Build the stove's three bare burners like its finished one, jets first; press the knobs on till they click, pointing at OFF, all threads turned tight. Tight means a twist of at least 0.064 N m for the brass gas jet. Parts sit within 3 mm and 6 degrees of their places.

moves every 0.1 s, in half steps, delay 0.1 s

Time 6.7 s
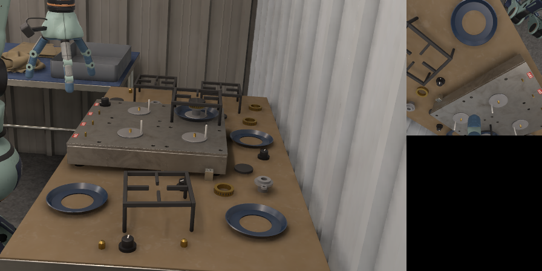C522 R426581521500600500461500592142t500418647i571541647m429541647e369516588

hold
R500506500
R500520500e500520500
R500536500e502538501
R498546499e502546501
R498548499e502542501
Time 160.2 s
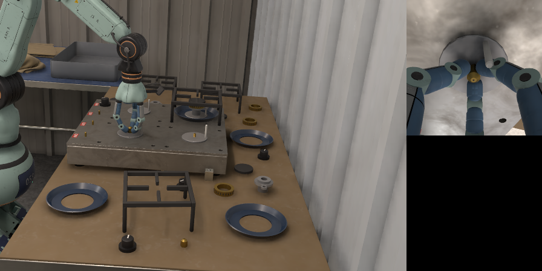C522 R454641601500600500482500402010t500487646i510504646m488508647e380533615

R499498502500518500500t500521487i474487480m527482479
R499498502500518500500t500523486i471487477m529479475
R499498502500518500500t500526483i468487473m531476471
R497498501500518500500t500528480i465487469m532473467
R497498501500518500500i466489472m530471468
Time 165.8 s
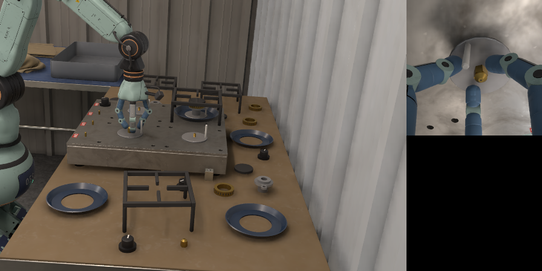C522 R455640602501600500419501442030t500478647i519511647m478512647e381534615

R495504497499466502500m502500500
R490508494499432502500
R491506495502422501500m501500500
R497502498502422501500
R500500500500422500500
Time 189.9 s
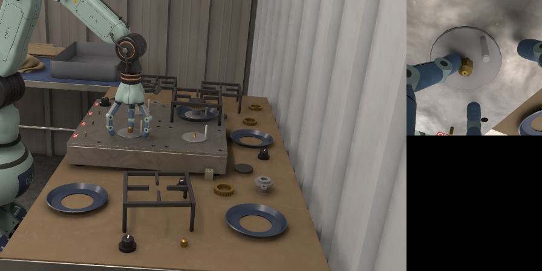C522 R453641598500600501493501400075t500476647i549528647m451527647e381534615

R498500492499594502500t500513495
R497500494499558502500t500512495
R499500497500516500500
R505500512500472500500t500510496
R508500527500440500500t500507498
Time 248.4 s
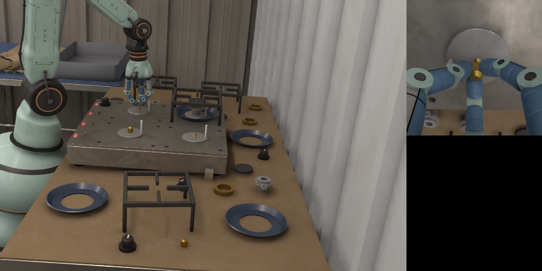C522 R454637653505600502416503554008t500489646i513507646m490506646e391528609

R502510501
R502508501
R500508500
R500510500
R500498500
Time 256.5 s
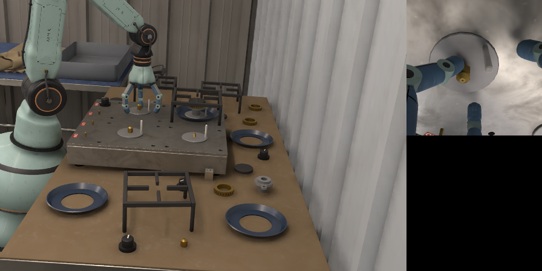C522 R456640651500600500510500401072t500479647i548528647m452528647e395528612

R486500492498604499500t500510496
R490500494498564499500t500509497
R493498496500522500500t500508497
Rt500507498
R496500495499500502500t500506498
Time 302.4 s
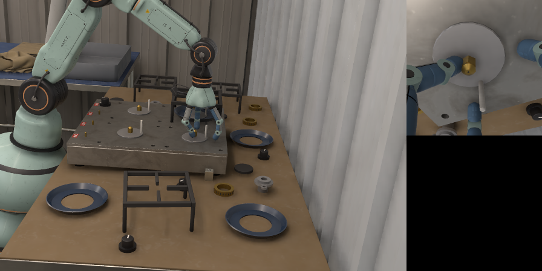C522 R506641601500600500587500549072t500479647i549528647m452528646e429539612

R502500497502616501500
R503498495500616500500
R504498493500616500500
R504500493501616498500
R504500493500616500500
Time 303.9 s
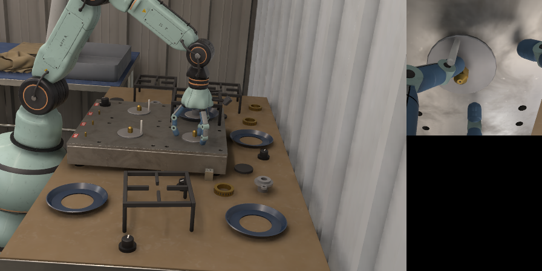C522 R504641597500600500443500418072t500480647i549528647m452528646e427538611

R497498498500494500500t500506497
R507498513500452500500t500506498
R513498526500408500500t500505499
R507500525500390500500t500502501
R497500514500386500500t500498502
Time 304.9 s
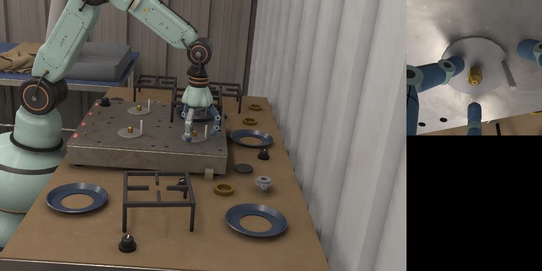C522 R503641601500600500574500432072t500479647i549528647m452528646e427538612

R498500492500386500500
R500500491500386500500
R505500491500386500500
R507500495500388500500
R509500496500386500500
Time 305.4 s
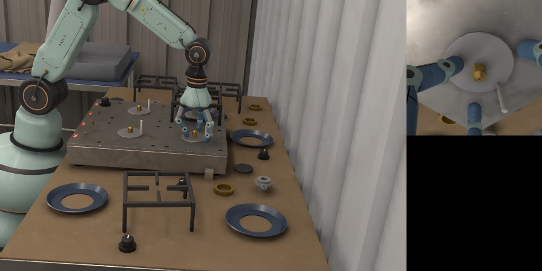C522 R503641600500600500597500525072t500479647i549528647m452528646e426538612

R510500499500384500500
R509500500500386500500
R509500505500386500500
R509500509500384500500
R505500512501386498500
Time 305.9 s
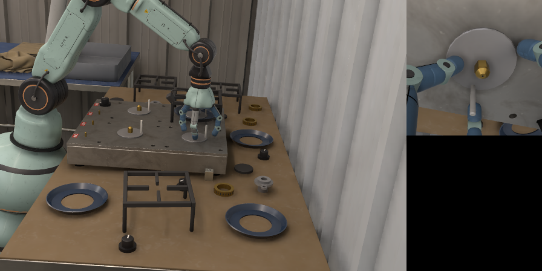C522 R505641599500600500512500599072t500479647i549528647m452528646e428539611

R499500513501394498500
R488500516500436500500
R481500521500486500500
R490500513500544500500
R503500502500592500500
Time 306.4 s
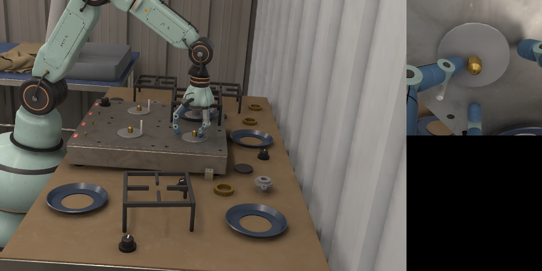C522 R504641604500600500445500583073t500479647i549528647m452528646e427538613

R509500496500612500500t500503498
R508500493500616500500t500505498
R507500492501616503500t500506497
R505500491502616501500t500507497
R504500493500616500500t500508497
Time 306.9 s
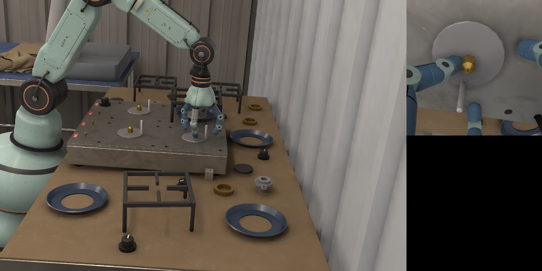C522 R506641603500600500539500592073t500478647i549528647m452528646e429539612

R501498494500616500500
R500498496500616500500t500507498
R502498497500616500500t500507499
R502498497500616500500
R503500495500616500500
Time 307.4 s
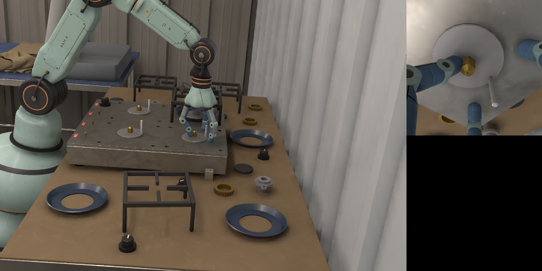C522 R506641600500600500600500508073t500478647i549528647m452528646e429539612

R503500495500616500500t500509497
R504500493500616500500t500509496
R502500492501616498500t500509495
R501500489499616497500
R500498488498616499500t500509495
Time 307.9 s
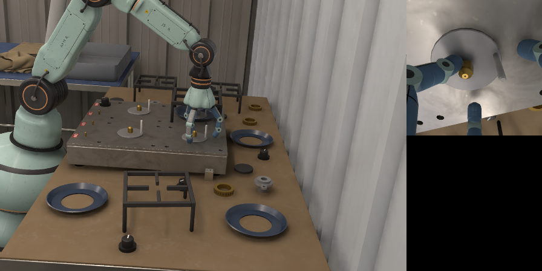C522 R505641599500600500553500415073t500478647i549528647m452528646e429539611

R495498488500616500500t500510495
R491500488500616500500t500511495
R490498490500608500500t500511496
R491498492500568500500t500510497
Rt500508499
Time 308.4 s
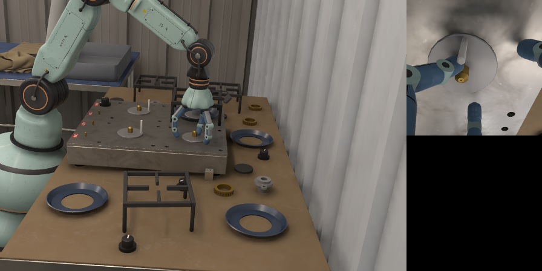C522 R504641597500600500451500413072t500479646i549528647m452528646e427538611

R495500497499504502500t500507499
Rt500506499
Rt500505499
R498500499500490500500t500504498
R507500513500450500500t500504497
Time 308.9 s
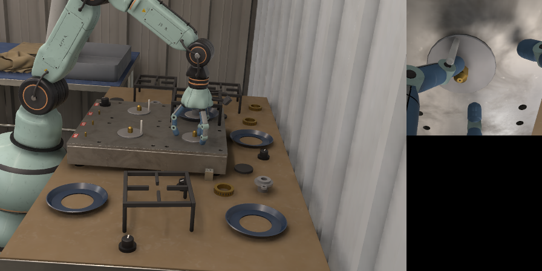C522 R504640597500600500442500419072t500479648i549528647m452528646e427538611

R512502527500408500500t500503496
R507502525500390500500t500500497
R499500513500386500500t500497500
R493500505500384500500t500497502
R490500501500386500500t500498503
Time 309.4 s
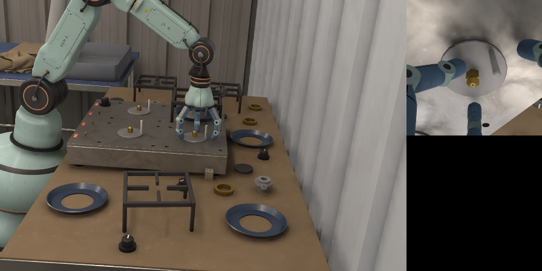C522 R505641602500600500518500402071t500481644i549528647m452528646e428539612

R490500497500386500500
R491500495500384500500
R495500493500384500500
R498498492500386500500
R500500491500388500500
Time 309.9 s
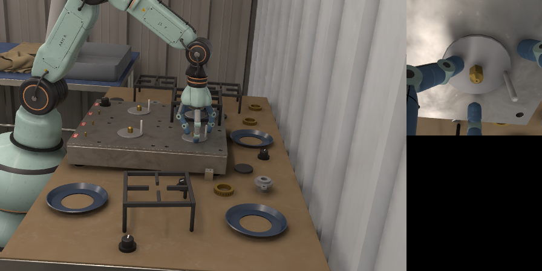C522 R503641601500600500596500471072t500479647i549528647m452528646e426538612

R502500492500388500500
R506500494500386500500
R509500496500386500500
R510500499500388500500
R511500501500386500500
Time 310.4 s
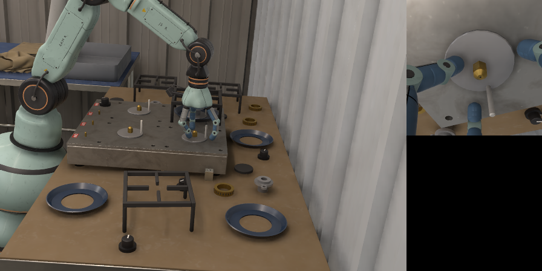C522 R504641599500600500570500571072t500479647i549528647m452528646e427538611

R509500505500386500500
R508500507500386500500
R506500510500386500500
R501500514501394498500
R489500519501436498500
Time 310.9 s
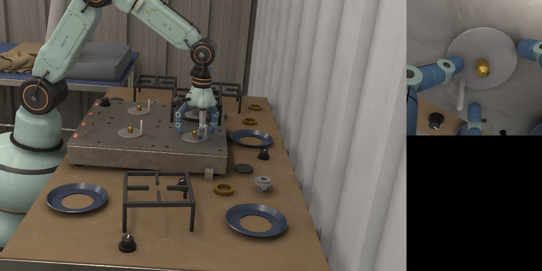C522 R506641600499600500469500595072t500479647i549528647m452528646e429539612

R479500520500488500500
R489500512500544500500
R505500503500592500500
R511500497499612502500t500503498
R508500493499616502500t500504498
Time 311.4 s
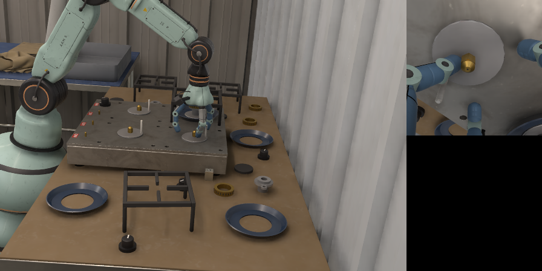C522 R505640604500600500475500597074t500477647i549528647m452528646e427538613

R505500491500616500500t500505497
R505500491500614500500t500506497
R504500493500616500500t500506498
R501500494500616500500t500507498
R500498496500616500500t500507499
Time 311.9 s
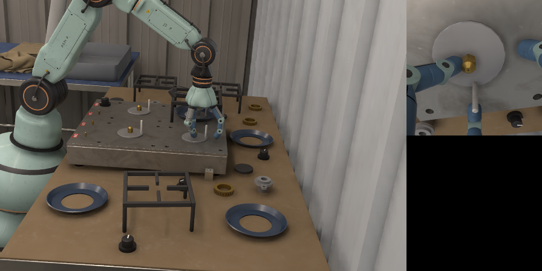C522 R507641601500600500574500567073t500479646i549528647m452528646e429539612

R500498496500616500500t500507499
R502500497500616500500t500507499
R503500495501616498500
R503500495501614498500t500508497
R504500493500616500500t500509496
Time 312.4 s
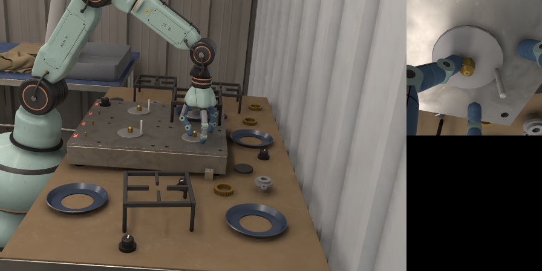C522 R506640599500600500594500465073t500478648i549528647m452528646e429539611

R504500493500616500500t500508495
R501500489498614499500t500507496
R498500487498616499500t500508495
R495500488500616500500t500509495
R491500491500614500500t500511495
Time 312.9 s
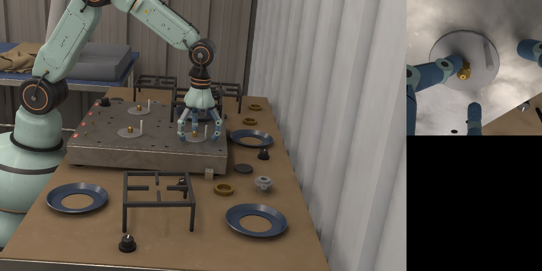C522 R505641598500600500512500401074t500477647i549528647m452528646e428539611

R489498491498606499500t500510497
R491498492498568499500t500508499
R494498494500524500500t500506500
Rt500506500
hold
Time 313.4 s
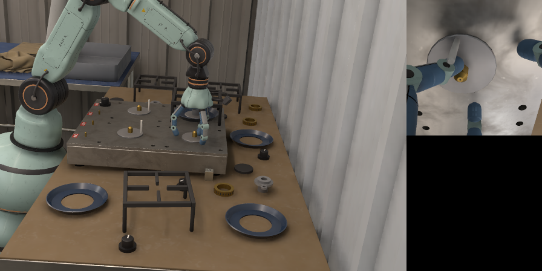C522 R503640597500600500442500418073t500479647i549528647m452528646e427538611

R498502499499492502500t500506498
R507502513499454502500t500506497
R513502526500414500500t500504496
R508500523500398500500t500500497
R499500513500394500500t500497499
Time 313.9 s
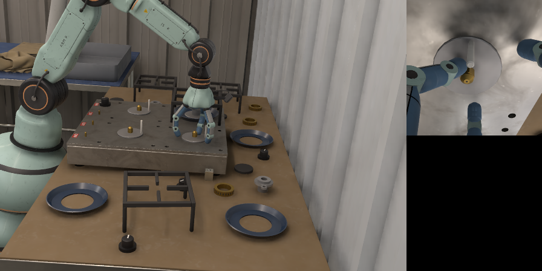C522 R505641600500600500472500404070t500483645i549528647m452528646e428539612

R493500505500392500500t500496502
R490500501500394500500
R489500499500394500500
R491500495502394501500
R495500493502396501500
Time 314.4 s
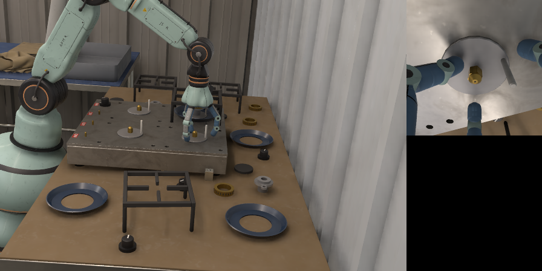C522 R503641602500600499567500426073t500479646i549528647m452528646e427538612

R499500490500396500500
R500500491501394498500
R502500492500394500500
R507500492500394500500
R510500494500394500500
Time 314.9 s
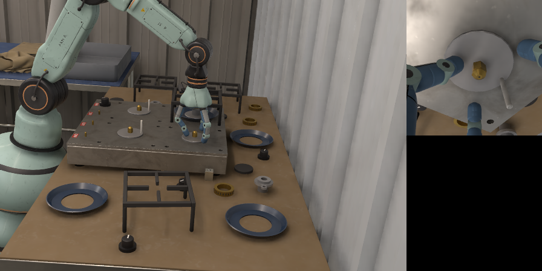C522 R503641599500600500599500517073t500479646i549528647m452528646e426538612

R510500499500396500500
R509500500500396500500
R510500503500396500500
R509500508500402500500
R504500521500440500500
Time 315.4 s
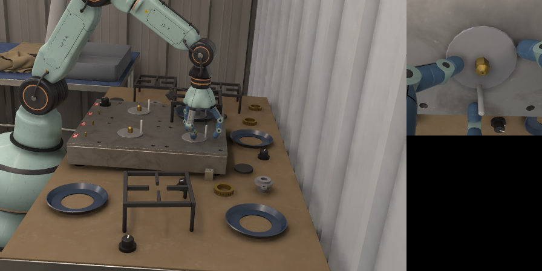C522 R506641599500600500538500593073t500479646i549528647m452528646e429539611

R499500530501486498500
R501500519501542498500
R503500499500584500500
R503500490499602502500t500503500
R500500491499608502500t500505499
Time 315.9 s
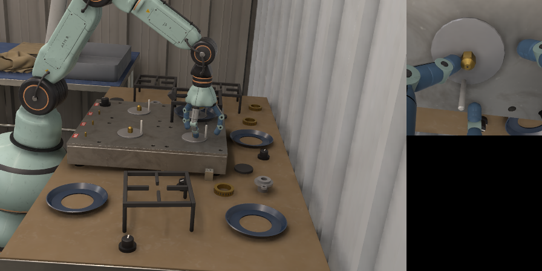C522 R507641602500600500543500590074t500477647i549528647m452528646e429539612

R499500493500608500500t500507499
R499500493500608500500t500508498
R499500493500608500500t500509496
R500500496501608498500t500509495
R502500497501608498500t500509495
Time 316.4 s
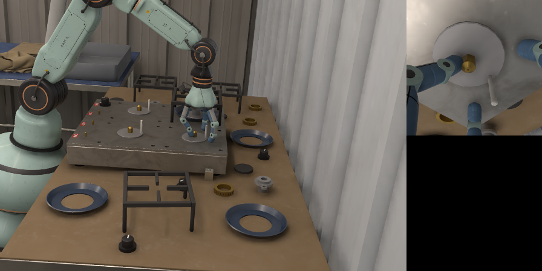C522 R506641600499600500599501512073t500479647i549528647m452528646e429540612

R502500497500608500500t500509495
R502500497500608500500t500510495
R503498495500608500500
R502498492500606500500t500510497
R501498489498610499500t500509498
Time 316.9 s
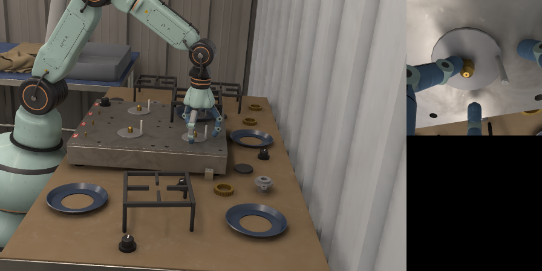C522 R505641599499600500563501422073t500478646i549528647m452528646e429539611

R500498488498608499500t500508499
R497500489498608499500
R497500489498606499500
R491500491500600500500t500511496
R491500492500564500500t500510495
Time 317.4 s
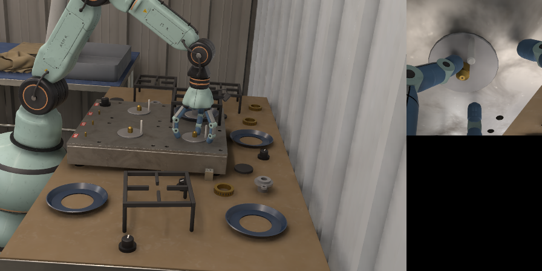C522 R504641598500600500467500405073t500479648i549528647m452528646e428539611

R496500495500518500500
R506500510500470500500t500509495
R510500524500434500500t500508495
R501500519500420500500t500504497
R493502505500424500500t500497501
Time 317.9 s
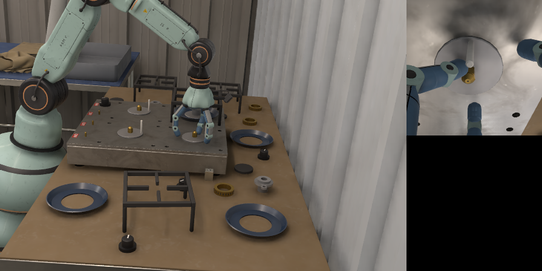C522 R505641600500600500465500406068t500485643i549528647m452528646e428539612

R494502499500452500500t500494503
Rt500494503
R500500500500498500500t500496502
hold
Rt500497501i491495500m508495500
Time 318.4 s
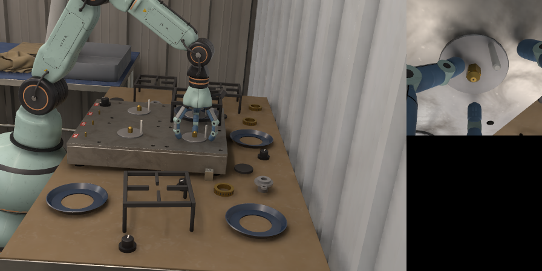C522 R504641601500600500502500400072t500479646i549528647m452528646e427538612

Ri493496501m506496501
Ri493496501m506496501
Ri494497501m505497501
Ri494496500m506497500
Ri494496500m506497500
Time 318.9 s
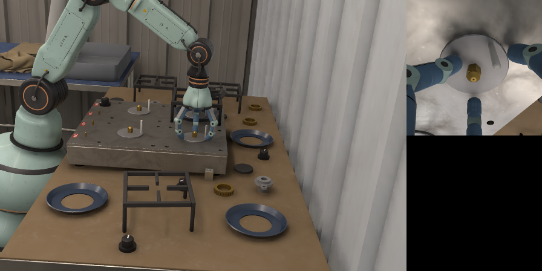C522 R504641601500600500501500400060t500477647i539523648m460523648e427538612

Ri494496500m506497500
Ri494497500m505497500
Ri494497500m505497500
Ri494497500m505497500
Ri494497499m505497500
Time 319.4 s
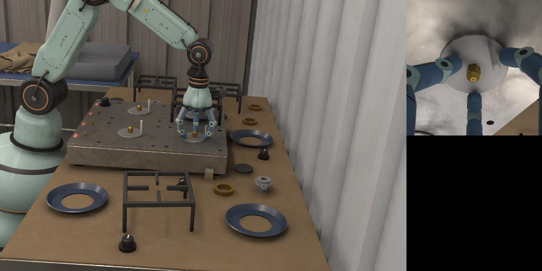C522 R504641601500600500501500400049t500477647i532518648m468519647e427538612

Ri494497499m505497500
Rm505497500
Rt500505500i496498498m506496499
Rm506496499
R496500503t500505500m506496499
